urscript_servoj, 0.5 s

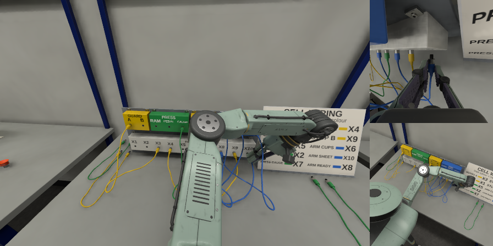R joints -4 116 94 87 -99 -115 -76, 689 -240 91, 20 50 -84, 3 -86 -50, 14. Torso joints 573. Base. Camera 247 11 482, 88 11 -46, 12 -99 0
servoj([-0.0753, 2.0253, 1.6419, 1.5139, -1.7204, -2.0113, -1.3208])
rq_move(225)
set_torso([0.573])
set_base([0.000, 0.000, 0.0000])

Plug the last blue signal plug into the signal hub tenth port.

servoj([-0.0665, 2.0170, 1.6523, 1.4705, -1.6948, -2.0079, -1.2800])
rq_move(255)
